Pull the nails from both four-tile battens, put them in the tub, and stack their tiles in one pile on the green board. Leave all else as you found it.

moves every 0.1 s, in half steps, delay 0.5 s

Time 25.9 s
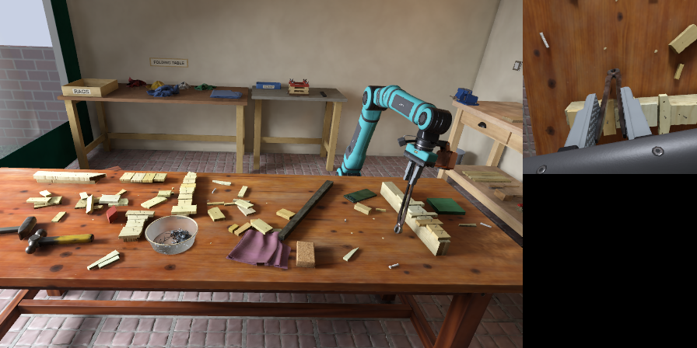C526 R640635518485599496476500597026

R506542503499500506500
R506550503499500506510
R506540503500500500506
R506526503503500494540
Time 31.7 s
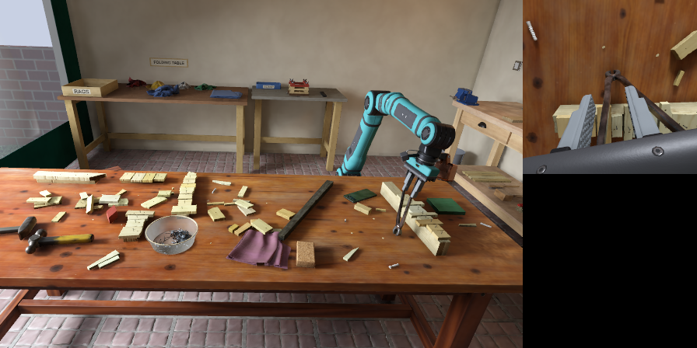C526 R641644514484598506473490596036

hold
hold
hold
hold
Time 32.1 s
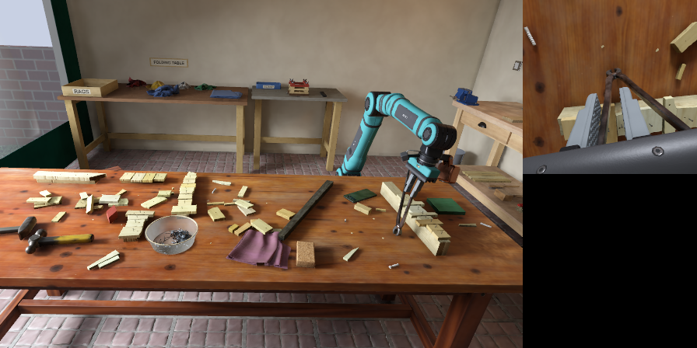C526 R642645514484598507476490596014

hold
hold
R499498504
hold
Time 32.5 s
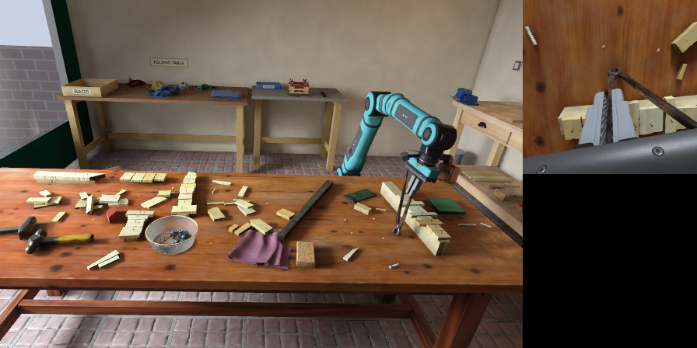C526 R642645514484599506476490596007

hold
R499460504
R498422502
R493390495500502502500
R488380487498504500500
R481386480498506500500
R478396475498506500500
R472418470498510502500
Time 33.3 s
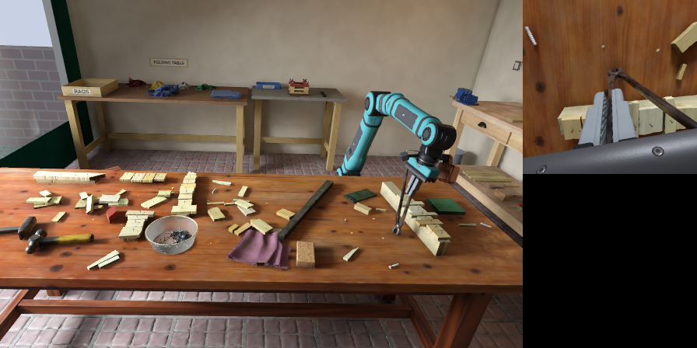C526 R642644514484598506476490596007

R469442468496512503500
R470468470496514503500
R476484475498512500500
hold
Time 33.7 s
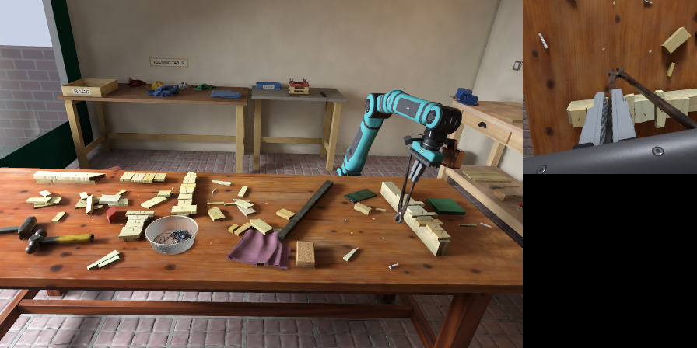C526 R640626512484598507478490597007

R493494495500504500500
hold
hold
hold
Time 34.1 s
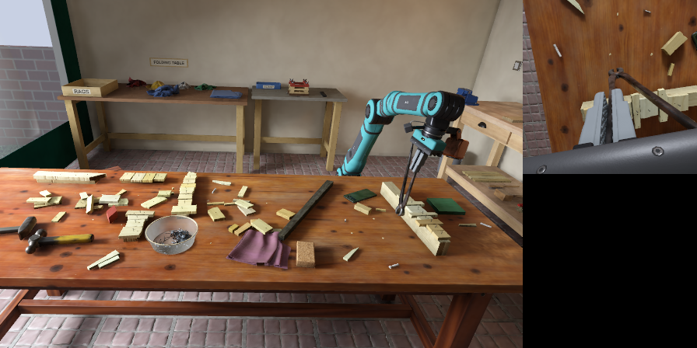C526 R635617506484598506484491598007

hold
B500499500
B500496500
B500491500
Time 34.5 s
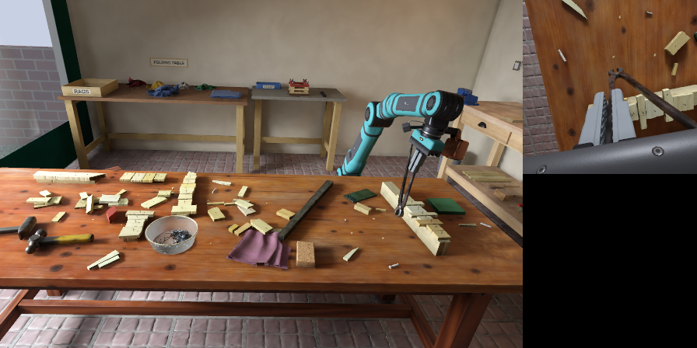C526 R634617505484598506486491599007

B501485500
B501479500
B501475501
B501470501
B501466500
B501461500
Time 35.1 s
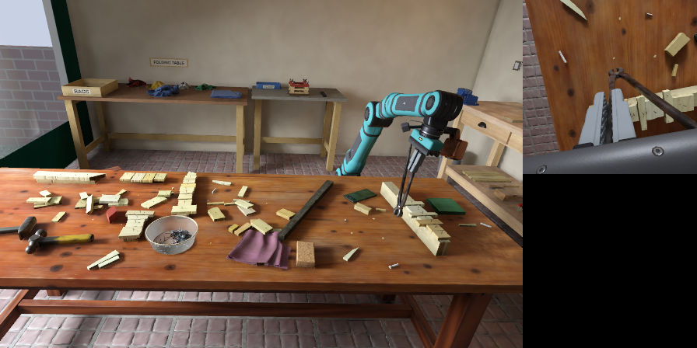C526 R633617505484598506486491599007

B501456500
B502452501
B502448501
B502444501
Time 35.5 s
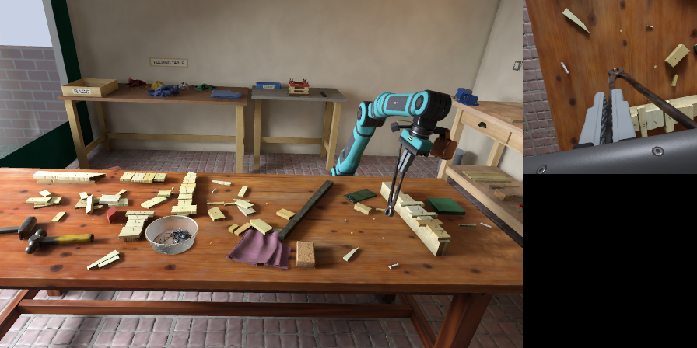C526 R621617505484598506486491599007

B502440500
B502437500
B502434501
B502432501
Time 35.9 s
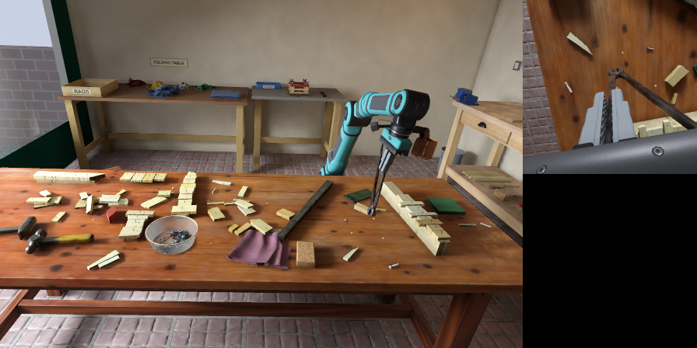C526 R605617504484598506486491599007

B502429501
B502427500
B502425501
B503424501
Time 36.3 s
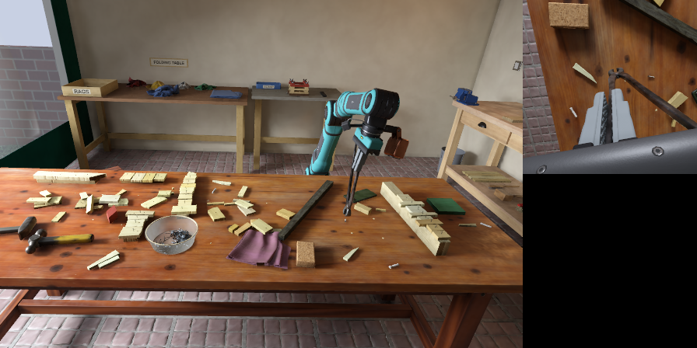C526 R578617503484598506486491599007

B503423501
B503422501
B502421501
B502421501
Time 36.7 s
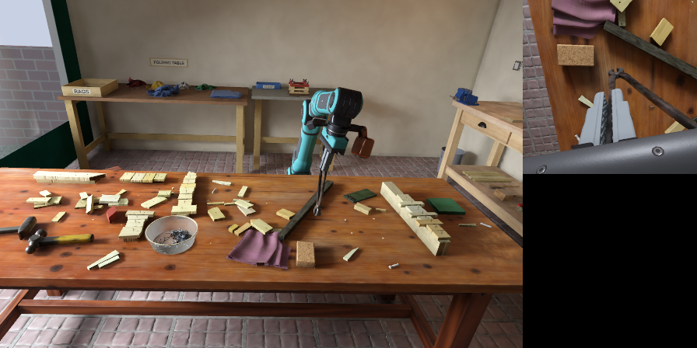C526 R553617503484598506486491599007

B502421500
B503422500
B503422501
B503424501
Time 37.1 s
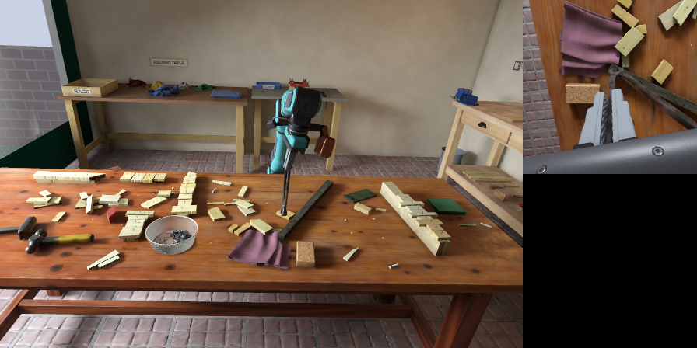C526 R522617502484598506485491599007

B502426501
B502428501
B502429501
B502432501
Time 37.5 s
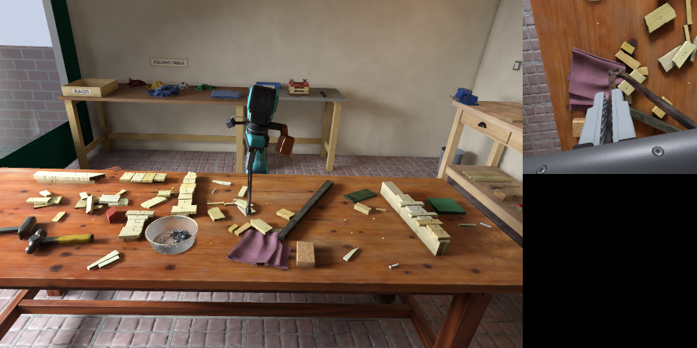C526 R489617501484598506485492599007

B502435500
B502438500
B502442501
B502446501
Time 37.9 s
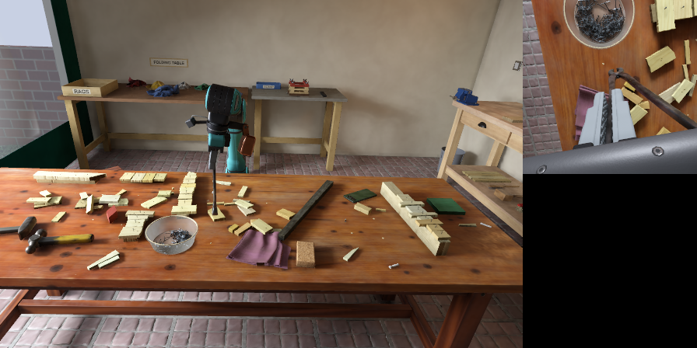C526 R459617500484598506485491598007

B502449501
B502453500
B502457500
B501462500
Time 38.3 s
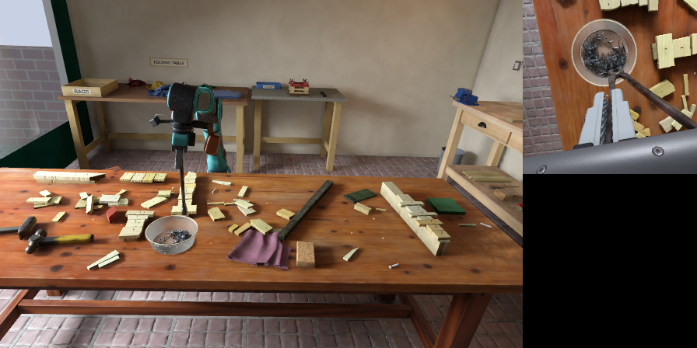C526 R432617499484598506485491598007

B501467501
B501472501
B501477500
B500481500
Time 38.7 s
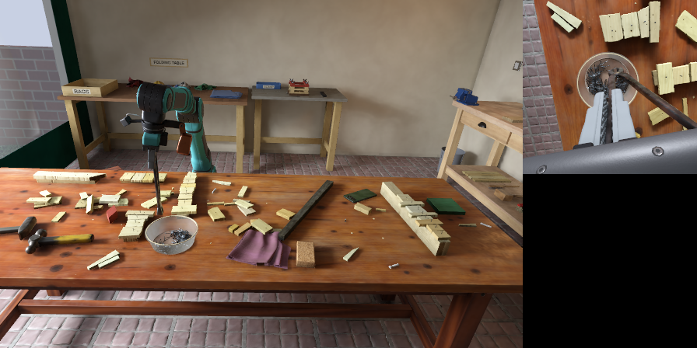C526 R411617498484598506484491598007

B500486500
B500492500
hold
hold
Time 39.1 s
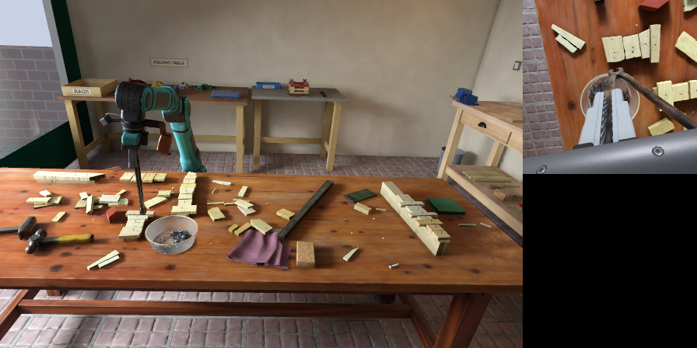C526 R397617497484598506484492598007

hold
hold
R499502504
R497536510500502498500
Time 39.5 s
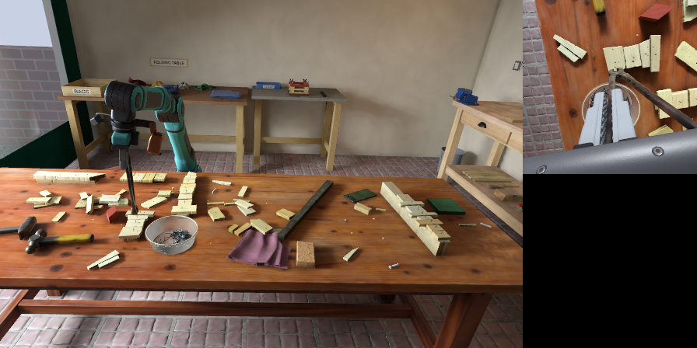C526 R390617497484598506484492598007

R494572517
R494590519502504498500
R494584515502502498500
R493566507
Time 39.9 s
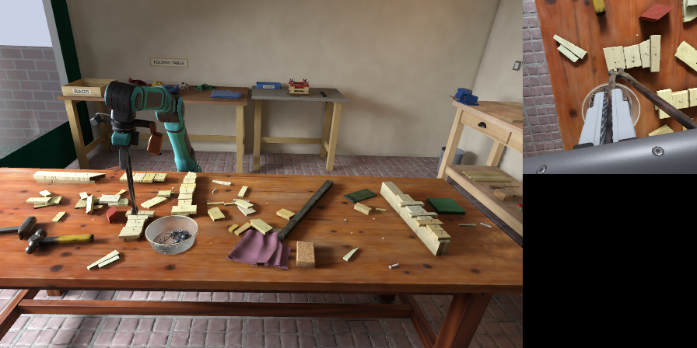C526 R391617497484598506484491598007

R490546503
R486528502
R482514500
R480506501
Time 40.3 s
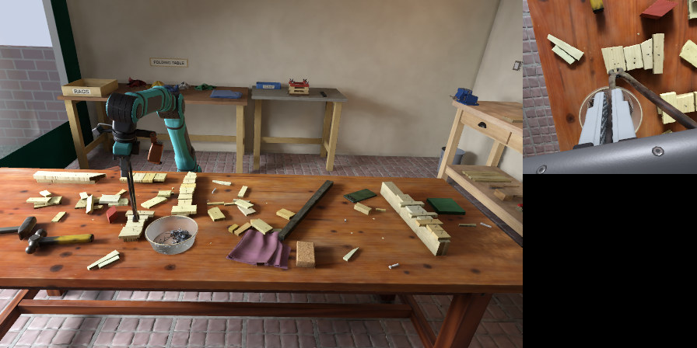C526 R390629499485599506486492599007

R482500500
R488498502
R494498501
R498504502
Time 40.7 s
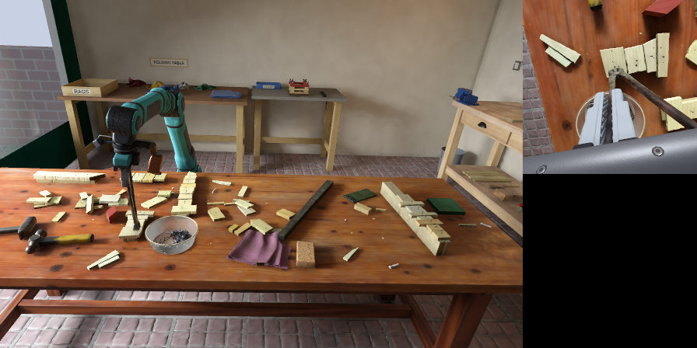C526 R388635499485599506486492599007

R500508502
R502508502
R502506502500500500517
hold
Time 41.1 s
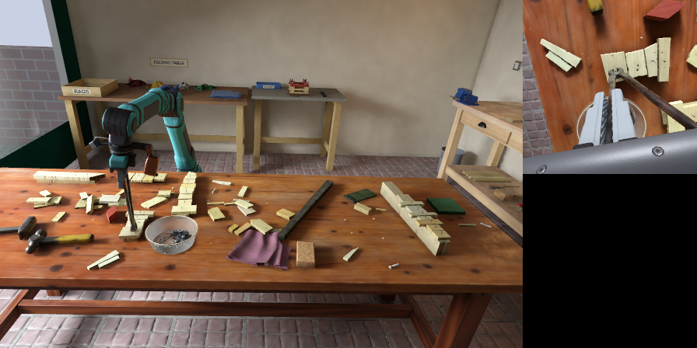C526 R386636498485599506486492599007

hold
hold
R498504502
R494494501
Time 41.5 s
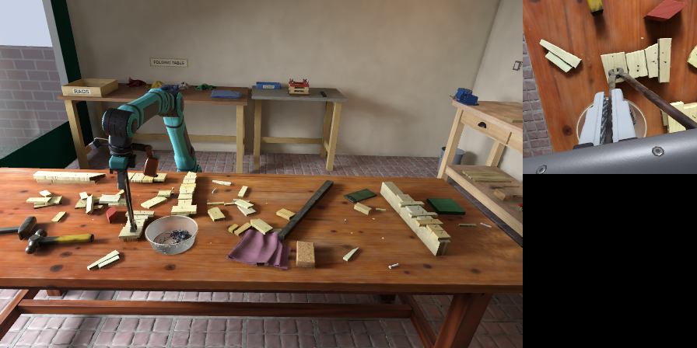C526 R386637499485599506486492599007

R490484501
R482478500
R474472500
R466478499
R464484501502500500500
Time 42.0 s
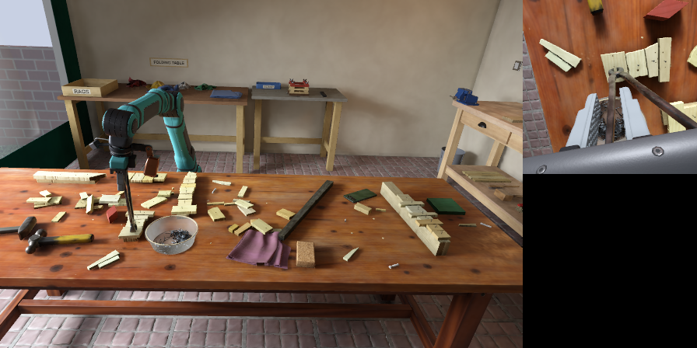C526 R386637498485599506486492599024

R472488514510502497500
R486490530517504494516
R500490544525506491500
R511490549529506490540
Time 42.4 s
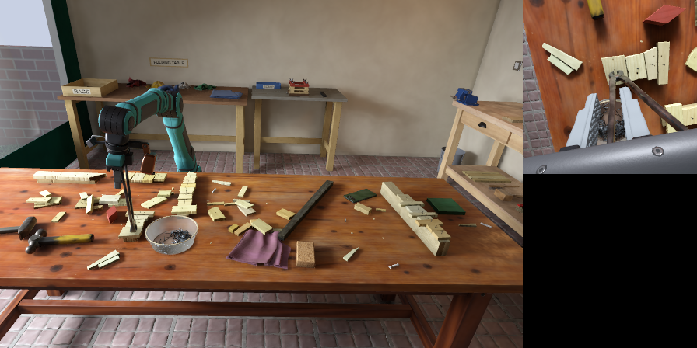C526 R383635498485599506486491599024

R511492539523504491540
R507494523513502494540
R504494512506502497524
hold
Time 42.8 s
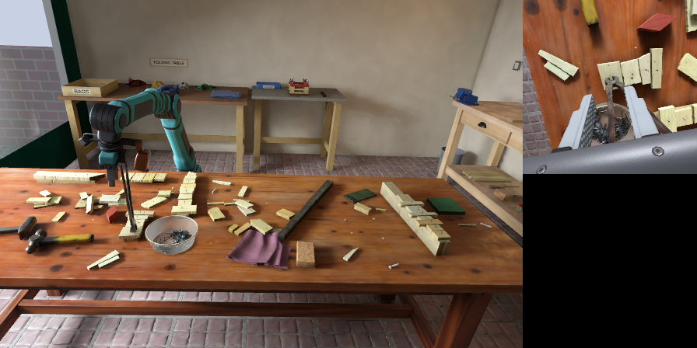C526 R379633501488598513487485598040

hold
R502498502
R517502504
R533506506
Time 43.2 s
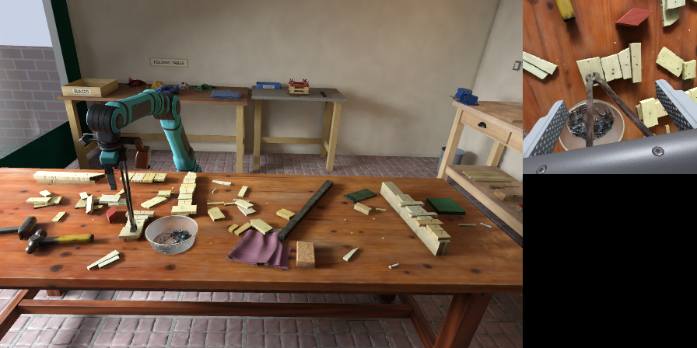C526 R380632505492597523488476596104

R541508507
R539506507
R527506504
R515504504
hold
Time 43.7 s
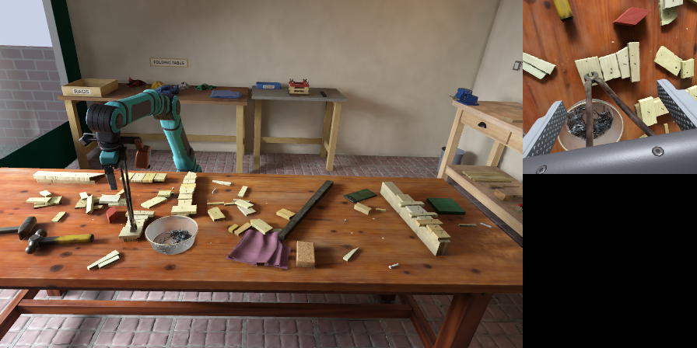C526 R381632506492597523488476596104

hold
hold
R500498502500500500460
R500498502500500500460
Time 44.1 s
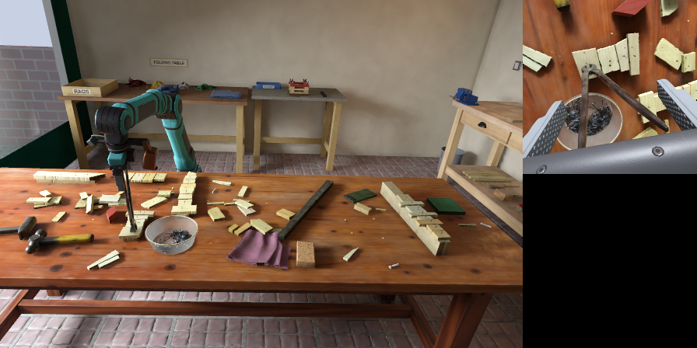C526 R387634506492597523488476596104

R500498502500500500460
R500498502500500500476
hold
hold
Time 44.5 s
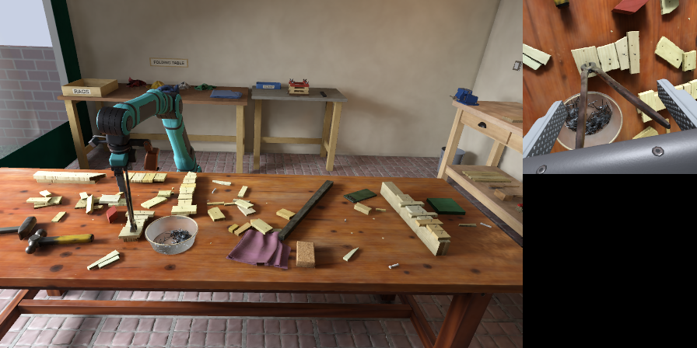C526 R387634507492597523488476596104

hold
hold
hold
hold
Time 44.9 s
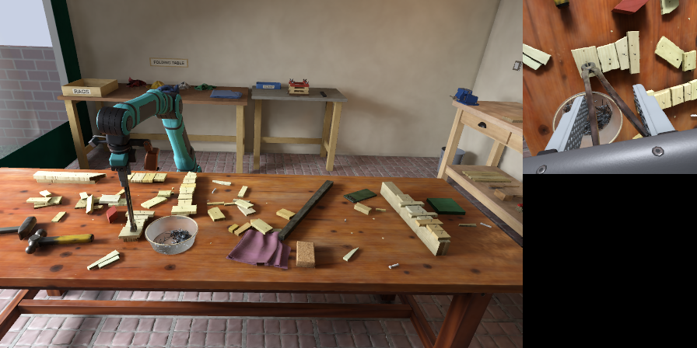C526 R387634507492597523488476596053

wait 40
R500506502
R500522502
R500530502
R500526502
hold
hold
hold
hold
hold
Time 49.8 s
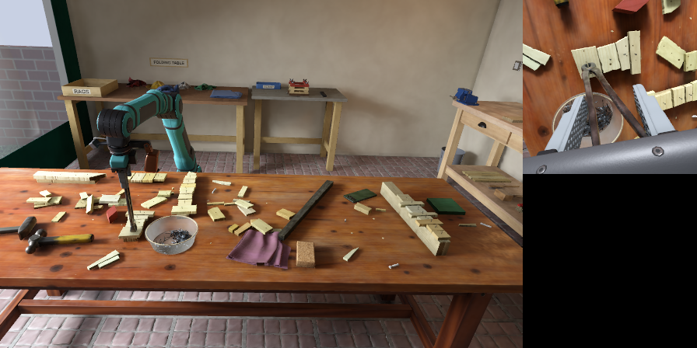C526 R387636507492597523488476596053

R498534516486500500497
R494550527473500496480
R482552529474500487500
R467550523489500479500
R456550506504500473500
R451548497512500470500
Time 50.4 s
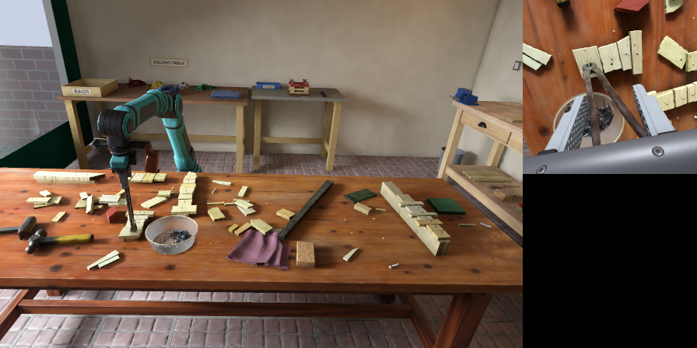C526 R387636506492597522488477597053

R445548495514500466492
R445548495514500466500
R458546500513500474504
R478540503
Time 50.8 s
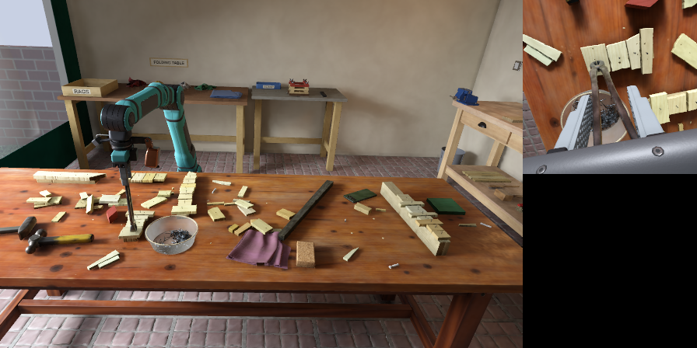C526 R386637510497600506487494599040

R519528508510500511500
R554518513507500533500
R581514515505500550500
R593516518503498554500
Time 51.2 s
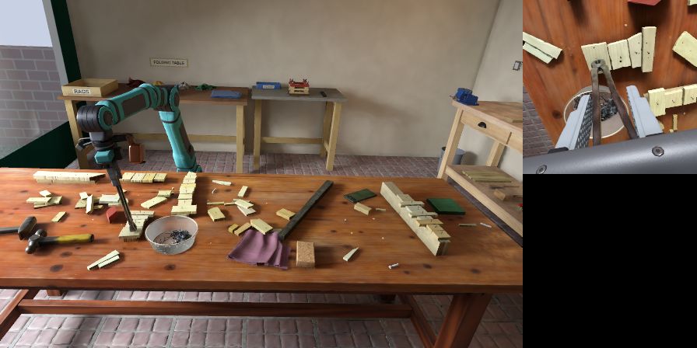C526 R376638508517598508486495599039

R591522516505498552500
R581526515504498546511
R556528513506500531500
R530528510
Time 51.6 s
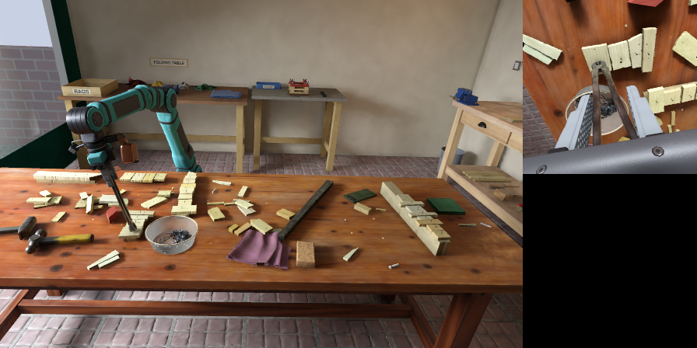C526 R376638508515599508487494599039

hold
hold
hold
R492524503510500497500
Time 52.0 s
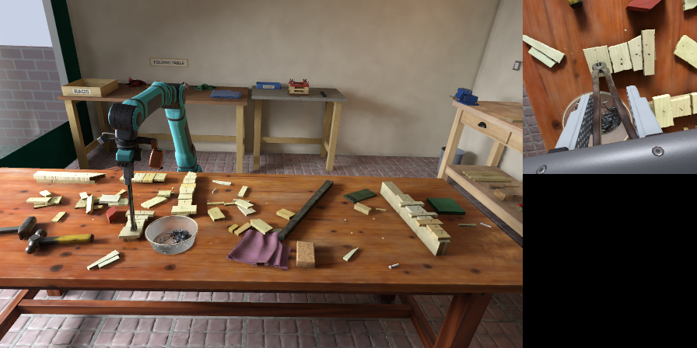C526 R390637510487599504489494599039

R470524500508500483500
R449526497508500471500
R447536495506500471500
R461546495505500479482
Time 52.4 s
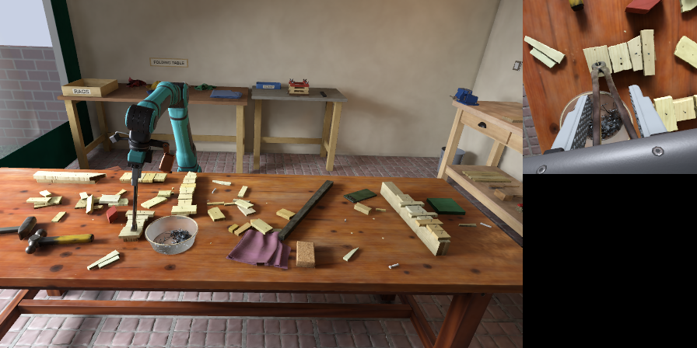C526 R394637511479598504489494599050

R469548494504500481500
R467548494507500479500
R457546496511500474500
R451546497512500470500
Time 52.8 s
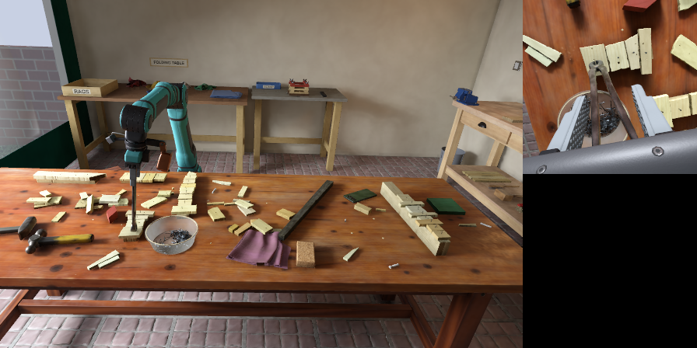C526 R391637511485599506489492599050

R445548497512500466493
R443548498511500464504
R456546500512500472500
R478540501510500487500
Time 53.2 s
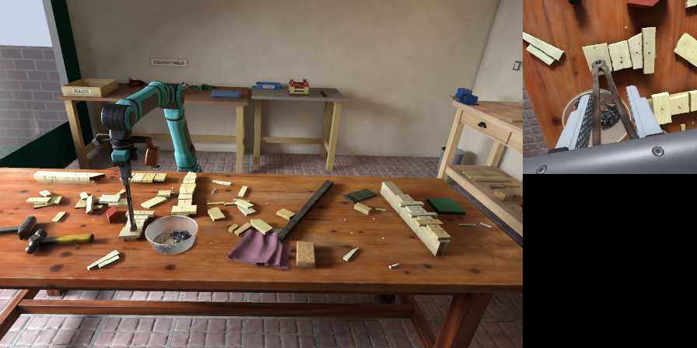C526 R386637510497600505487495599038

R519528506508500511500
R554516511505500534505
R583514515502500548500
R593516518501498554500
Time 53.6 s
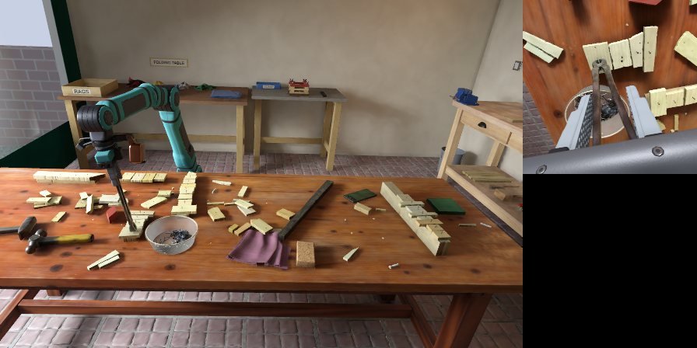C526 R376638508517598507486496599038

R591522516503498552500
R581526513504500546511
R556528511506500531500
R527526506506500515500
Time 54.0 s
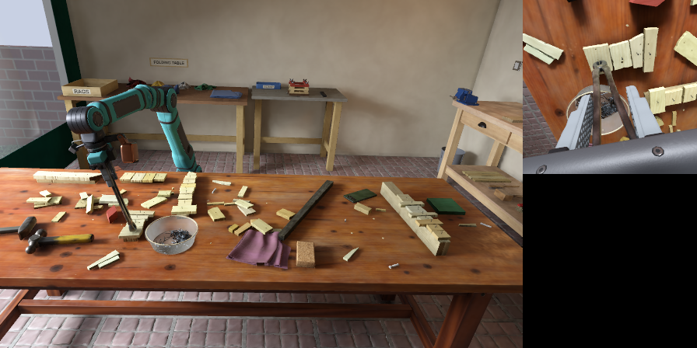C526 R376638508515599507487495599038

R484526502507500491500
R451524498508500473500
R447524497506500473500
R461526497506500481500
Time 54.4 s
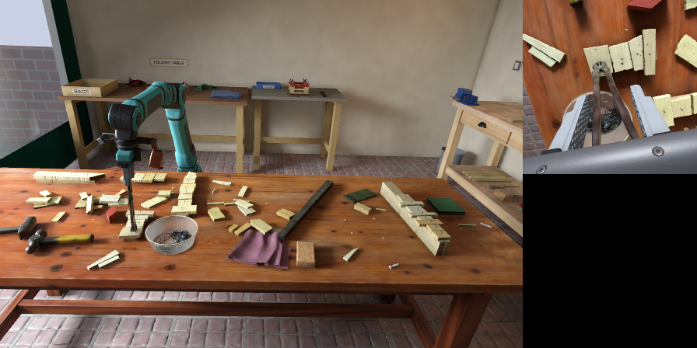C526 R391637510485599504489494599049

R484526498505500491500
hold
hold
R498526502
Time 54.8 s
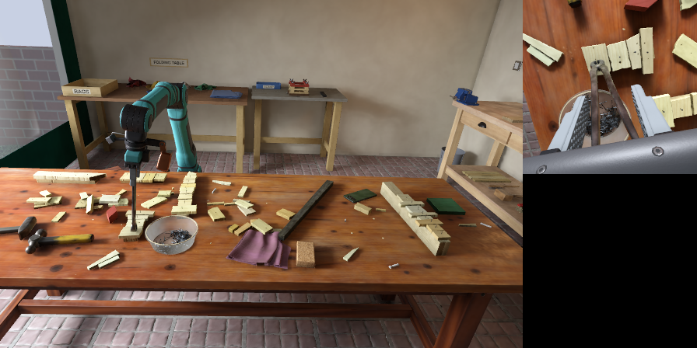C526 R390637510488599506488493599049

hold
hold
R498536502502500500500
R496544501502500498483
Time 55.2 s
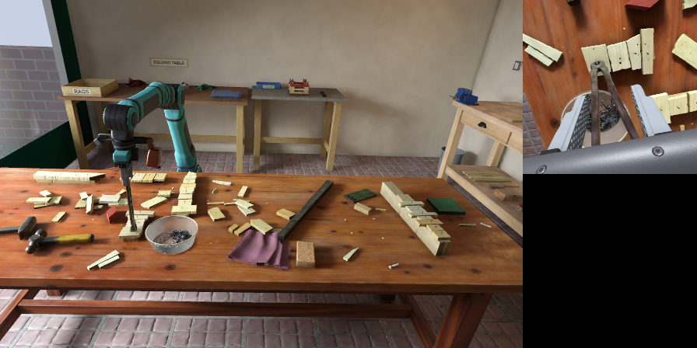C526 R387637510494600506488493599049

R484546500503500492500
R471546496506500481500
R457544496509500475500
R451544497510500470500
R445546495512500466500
